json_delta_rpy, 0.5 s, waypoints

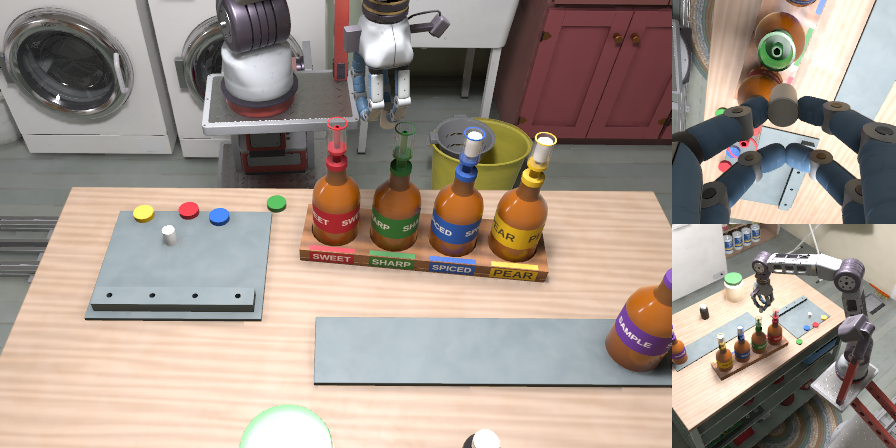R 756 195 322, 0 -1 -100, 98 21 0, 16, tips 19 -16 146, 18 16 146, -18 7 143, -18 -5 143. Base. Camera 1485 74 862, -68 6 -73, 8 100 1

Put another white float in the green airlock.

{"arm": {"position": {"x": -10.3, "y": 33.2, "z": 0.4}, "rotation": {"roll": 0.3, "pitch": 0.1, "yaw": 0.0}, "grip": 0.00, "thumb": {"thumb_x": 0.0, "thumb_y": 11.2, "thumb_z": -4.2}, "index": {"index_x": 0.0, "index_y": -16.2, "index_z": -6.2}, "middle": {"middle_x": 0.0, "middle_y": -6.5, "middle_z": -2.7}, "ring": {"ring_x": 0.0, "ring_y": 6.6, "ring_z": -2.6}}, "base": {"forward": 0.0, "left": 0.2, "turn_left": 0.0}}
